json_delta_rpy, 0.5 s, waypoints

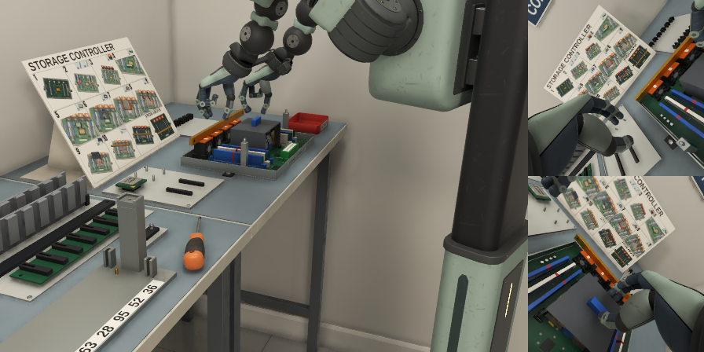R 521 -29 112, 0 2 -100, 94 35 1, 28, tips 13 19 104, 20 59 105, 5 60 105, -8 34 55. L 470 158 143, 1 -1 -100, -94 -34 0, 29, tips 12 -19 104, 20 -60 105, 6 -60 106, -8 -34 55. Base. Camera -434 1052 481, 61 -71 -36, -75 -66 2

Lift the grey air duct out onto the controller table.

{"right": {"position": {"x": -2.0, "y": 2.7, "z": -27.3}, "rotation": {"roll": -1.3, "pitch": -0.3, "yaw": 0.0}, "grip": 0.34, "thumb": {"thumb_x": 0.1, "thumb_y": 0.2, "thumb_z": 0.0}, "index": {"index_x": 0.0, "index_y": 0.3, "index_z": 0.0}, "middle": {"middle_x": 0.2, "middle_y": 0.1, "middle_z": 0.0}, "ring": {"ring_x": -0.3, "ring_y": -0.1, "ring_z": 0.0}}, "left": {"position": {"x": 0.0, "y": 0.1, "z": 0.1}, "thumb": {"thumb_x": 0.0, "thumb_y": -0.9, "thumb_z": 0.1}, "index": {"index_x": 0.0, "index_y": 0.4, "index_z": 0.8}, "ring": {"ring_x": 0.0, "ring_y": 0.0, "ring_z": 0.1}}}
